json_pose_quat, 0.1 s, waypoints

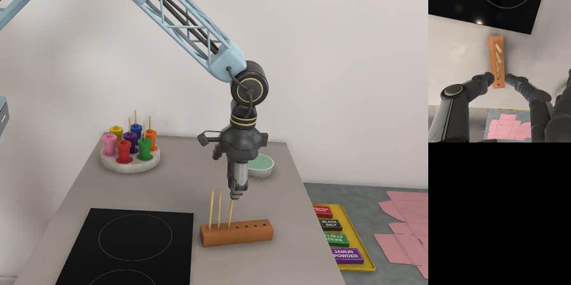R 760 -222 169, 0 8 -100, 14 99 8, 19, tips 0 -22 176, 30 125 157, 0 20 178, -30 125 157. Camera 452 -1009 687, 27 86 -43, 96 -27 7
{"arm": {"position": [0.760, -0.222, 0.169], "rotation": [0.001, -0.068, -0.997, -0.038], "gripper": 0.019, "thumb": [0.000, -0.022, 0.176], "index": [0.030, 0.125, 0.157], "middle": [0.000, 0.020, 0.178], "ring": [-0.030, 0.125, 0.157]}}

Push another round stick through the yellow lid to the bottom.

{"arm": {"position": [0.761, -0.222, 0.158], "rotation": [-0.004, -0.069, -0.997, -0.040], "gripper": 0.011, "thumb": [0.000, -0.017, 0.176], "index": [0.030, 0.123, 0.158], "middle": [0.000, 0.015, 0.178]}}
